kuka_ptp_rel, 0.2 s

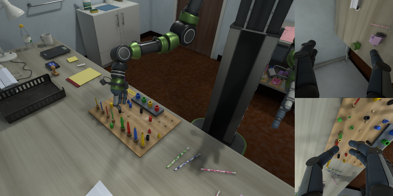R joints 19 17 77 29 -66 131, 606 -356 182, -1 -1 -100, -91 -40 1, 23, tips 0 -20 146, 12 19 146, -12 19 146. L joints 0 -3 132 0 -110 0, 545 222 406, 86 0 -51, -51 0 -86, 126, tips 0 75 145, 12 -74 147, -12 -74 147. Torso joints 777. Base. Camera 1047 142 775, -60 -46 -65, -60 80 -1

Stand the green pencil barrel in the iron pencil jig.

R: PTP_REL {A1 -0.03, A2 0.14, A3 -0.41, A4 0.05, A5 0.26, A6 -0.12}
R: GRIP(22.7)
